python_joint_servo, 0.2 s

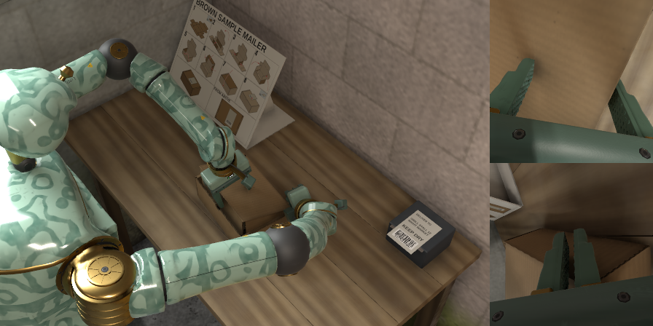R joints 89 22 -132 61 7 30 143, 609 -89 68, 28 72 -63, -5 -64 -76, 7. L joints 102 5 -121 87 106 -69 7, 489 0 117, 17 0 -98, -98 11 -17, 73. Torso joints 344. Base. Camera -53 -780 1283, 40 54 -74, 77 -63 -4
right.servo_j([1.559, 0.388, -2.310, 1.067, 0.116, 0.530, 2.500])
right.gripper.move(0.007)
left.servo_j([1.787, 0.080, -2.104, 1.516, 1.849, -1.207, 0.119])
left.gripper.move(0.073)
torso.move(0.344)
base.move(0.000, 0.000, 0.000)

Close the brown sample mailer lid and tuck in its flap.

right.servo_j([1.560, 0.391, -2.310, 1.072, 0.117, 0.526, 2.500])
right.gripper.move(0.009)
left.servo_j([1.798, 0.083, -2.113, 1.540, 1.811, -1.190, 0.149])
left.gripper.move(0.072)
